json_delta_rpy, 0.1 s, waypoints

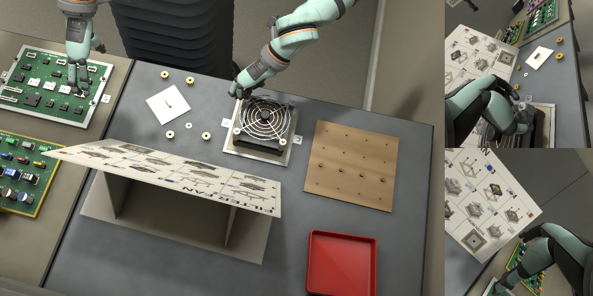R 462 15 245, 0 0 -100, 100 0 0, 81, tips 13 -10 103, 18 89 104, 3 90 105. L 340 301 77, 0 0 -100, -70 71 0, 13, tips 14 -21 91, 14 -57 92, 5 -37 62. Base. Camera 843 374 933, -38 -10 -92, -25 97 0

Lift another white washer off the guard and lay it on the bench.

{"right": {"position": {"x": -0.2, "y": 0.5, "z": 0.1}, "rotation": {"roll": 0.1, "pitch": 0.0, "yaw": 0.0}}, "left": {"position": {"x": 0.0, "y": -0.3, "z": 0.8}, "rotation": {"roll": 0.1, "pitch": -0.4, "yaw": -0.3}, "grip": 0.10, "thumb": {"thumb_x": 0.0, "thumb_y": -4.0, "thumb_z": 0.0}, "index": {"index_x": 0.0, "index_y": 5.0, "index_z": 0.0}, "middle": {"middle_x": 0.0, "middle_y": -0.1, "middle_z": -0.4}}, "base": {"forward": 0.6, "left": -0.8, "turn_left": 0.0}}
